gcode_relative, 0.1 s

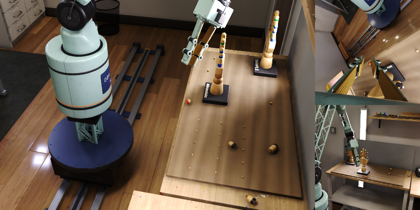R 564 -165 160, -33 -44 -83, 62 56 -54, 30. Base. Camera 690 -1370 917, -16 75 -64, 98 21 0

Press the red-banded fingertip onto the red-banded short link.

G91 G1 X-1.5 Y-7.0 Z-5.9 A1.1 B-4.2 C-6.6 S29.6
